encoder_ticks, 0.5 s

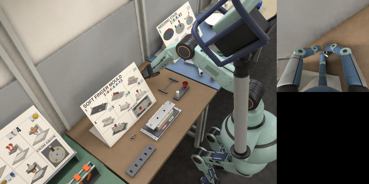R joints -4 45 87 -58 -26 -142, 702 143 17, 69 43 -58, -50 -30 -81, 16, tips 0 -15 146, 15 7 145, -15 7 146. Torso joints 161. Base. Camera -185 866 1146, 50 -47 -73, -77 -63 -12
2008,2565,3042,1387,1747,429,16,0,-15,146,15,7,145,-15,7,146,161,0,0,2048

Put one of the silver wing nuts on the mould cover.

2007,2538,3049,1352,1757,467,0,0,-13,145,10,6,145,-9,5,144,161,0,0,2048
